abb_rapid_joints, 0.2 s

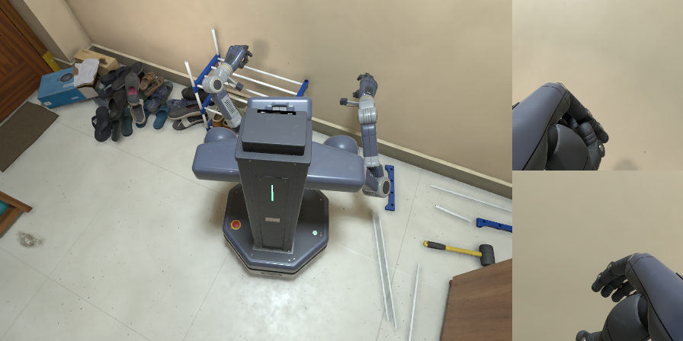R joints 79 45 -62 122 31 -54 33, 530 -321 557, 70 12 -71, 71 -24 66, 51, tips 15 12 125, 21 78 126, 4 79 126, -13 80 122, -28 82 109. L joints -9 50 30 113 39 -84 -31, 558 168 681, 74 -40 -54, -48 26 -84, 0, tips 21 -44 81, 17 -48 124, 6 -44 74, -10 -40 66, -23 -38 60. Torso joints 20. Base. Camera -492 -34 1586, 47 10 -88, 12 -99 -5
T_ROB_R: MoveAbsJ [79.5,44.5,-61.8,122.3,30.6,-54.1,33.3], vmax, fine, tool0;
T_ROB_R: g_MoveTo 51.4;
T_ROB_R: Set_thumb [15.2,12.4,124.7];
T_ROB_R: Set_index [20.9,78.3,125.6];
T_ROB_R: Set_middle [4.3,79.5,125.5];
T_ROB_R: Set_ring [-12.8,79.9,121.8];
T_ROB_R: Set_little [-27.7,82.0,109.3];
T_ROB_L: MoveAbsJ [-8.7,50.1,30.3,113.5,38.7,-84.5,-30.8], vmax, fine, tool0;
T_ROB_L: g_MoveTo 0.0;
T_ROB_L: Set_thumb [20.8,-43.7,80.7];
T_ROB_L: Set_index [17.2,-47.6,124.4];
T_ROB_L: Set_middle [6.4,-43.6,74.3];
T_ROB_L: Set_ring [-10.0,-39.8,66.4];
T_ROB_L: Set_little [-22.5,-38.4,59.8];
Set_torso [19.5];
Set_base [0.0,0.0,0.0];

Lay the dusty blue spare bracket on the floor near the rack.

T_ROB_R: MoveAbsJ [81.6,41.5,-62.6,121.3,24.9,-58.6,36.2], vmax, fine, tool0;
T_ROB_R: g_MoveTo 49.8;
T_ROB_R: Set_thumb [15.2,14.0,124.7];
T_ROB_R: Set_index [20.9,79.1,125.6];
T_ROB_R: Set_middle [4.3,78.5,125.5];
T_ROB_R: Set_ring [-12.8,79.7,121.8];
T_ROB_R: Set_little [-27.7,81.9,109.4];
T_ROB_L: MoveAbsJ [-8.8,49.9,30.4,113.5,38.8,-84.4,-30.9], vmax, fine, tool0;
T_ROB_L: Set_thumb [20.8,-43.8,80.7];
T_ROB_L: Set_index [17.0,-46.9,124.5];
T_ROB_L: Set_middle [6.4,-44.0,74.5];
T_ROB_L: Set_ring [-10.0,-39.8,66.3];
T_ROB_L: Set_little [-22.5,-38.6,60.6];
Set_torso [20.4];
Set_base [-0.1,0.1,0.0];
